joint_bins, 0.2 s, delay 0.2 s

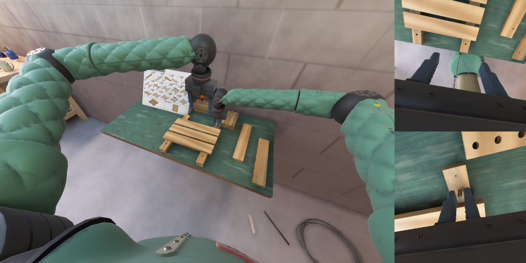R joints 86 24 -102 93 -95 76 -98, 790 10 53, 0 0 -100, -21 -98 0, 15. L joints 96 42 -84 125 98 -96 70, 596 87 315, 0 1 -100, -25 -97 -1, 73. Torso joints 681. Base. Head 11 45. Camera 145 16 641, 68 13 -72, 18 -98 0

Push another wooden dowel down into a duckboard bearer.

130 128 129 129 129 130 128 35 128 128 128 128 128 128 128 170 128 128 128 128 128 128
